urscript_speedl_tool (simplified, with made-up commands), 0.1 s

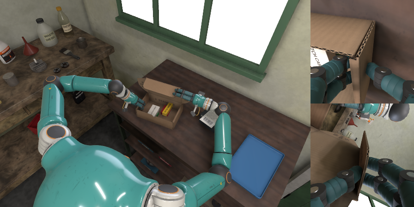R 82 719 697, -88 -3 47, -25 -81 -53, 0, tips 0 -7 145, 12 10 148, -12 4 146. L -121 865 739, 41 88 23, -84 27 46, 4, tips 0 12 144, 12 -9 146, -12 -10 147. Base. Camera 1735, -3 75 66, 100 4 0

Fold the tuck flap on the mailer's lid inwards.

right: speedl(in_tool([0.015, -0.025, 0.005, -0.04, 0.14, -0.92]), a=5)
right: rq_move(255)
right: set_thumb([0.000, 0.000, 0.000])
right: set_index([0.000, 0.000, 0.000])
right: set_middle([0.000, 0.000, 0.000])
left: speedl(in_tool([0.000, 0.000, 0.000, 0.00, 0.00, 0.00]), a=5)
left: rq_move(255)
left: set_thumb([0.000, 0.000, 0.000])
left: set_index([0.000, 0.000, 0.000])
left: set_middle([0.000, 0.000, 0.000])
set_base([0.000, 0.000, 0.00])
